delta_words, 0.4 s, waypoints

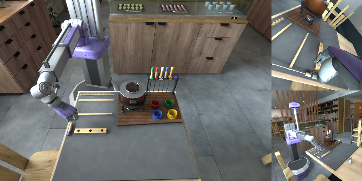R -350 746 494, -13 99 3, 96 14 -23, 26, tips 15 27 122, 24 68 123, 6 68 123, -8 32 79, -18 32 70. Base. Camera 841, 2 72 69, 100 -3 0

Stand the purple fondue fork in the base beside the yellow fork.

R left 18 down 41 near 16 tipnear 2 ccw 15 tipright 8 open 1t500500500r500500500l500500500 B500500500
